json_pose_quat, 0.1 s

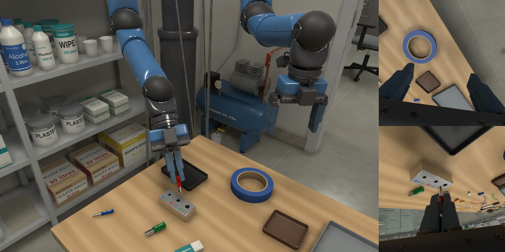R 631 -20 83, 64 19 -74, -19 98 9, 9. L 588 255 195, 0 0 -100, 0 100 0, 94. Camera 1156 -25 552, -85 5 -52, 6 100 1
{"right": {"position": [0.631, -0.020, 0.083], "rotation": [0.352, -0.075, 0.930, 0.076], "gripper": 0.009}, "left": {"position": [0.588, 0.255, 0.195], "rotation": [0.000, 0.000, -1.000, 0.000], "gripper": 0.094}}

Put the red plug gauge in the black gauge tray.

{"right": {"position": [0.621, -0.018, 0.085], "rotation": [0.316, -0.011, 0.943, 0.105], "gripper": 0.000}}
